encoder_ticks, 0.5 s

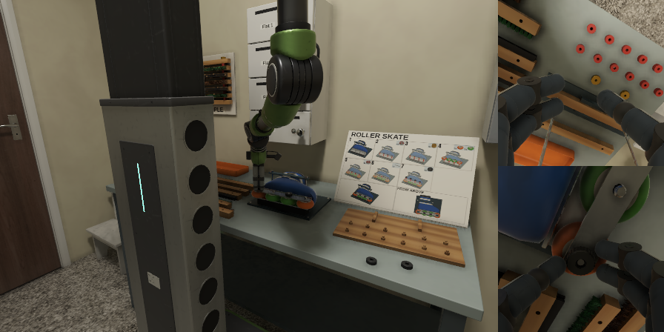R joints -48 -12 84 -18 -34 -152, 322 20 85, 0 0 -100, -85 -53 0, 25, tips 0 -22 145, 12 21 147, -12 20 147. L joints 52 -16 121 -35 -84 -121, 219 500 278, 0 0 -100, -40 92 0, 28, tips 0 23 146, 12 -22 146, -12 -22 146. Torso joints 823. Base. Camera -499 -523 426, 79 56 -26, 58 -82 -3
1502,1912,3001,1842,1657,316,25,0,-22,145,12,21,147,-12,20,147,2640,1860,3420,1653,1097,671,28,0,23,146,12,-22,146,-12,-22,146,823,0,0,2048

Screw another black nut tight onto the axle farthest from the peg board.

1501,1912,3000,1834,1654,328,2,0,-10,143,12,10,145,-12,10,144,2640,1860,3420,1653,1097,671,28,0,23,146,12,-23,147,-12,-22,146,823,0,0,2048
